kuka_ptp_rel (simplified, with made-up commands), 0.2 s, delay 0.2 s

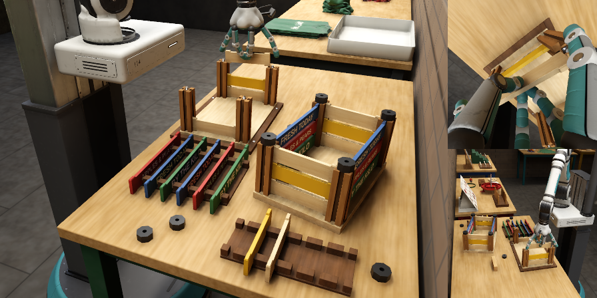R joints -54 16 125 -5 38 147, 322 336 176, 5 -1 -100, 1 -100 1, 4, tips 0 -10 146, 89 -29 145, 6 8 146, -6 8 146, -100 -33 140. Torso joints 723. Base. Camera 722 -842 558, -32 80 -51, 93 38 0

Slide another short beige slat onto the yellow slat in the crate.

PTP_REL {A1 0.63, A2 0.73, A3 -0.31, A4 1.34, A5 -0.05, A6 -1.68}
GRIP(5.5)
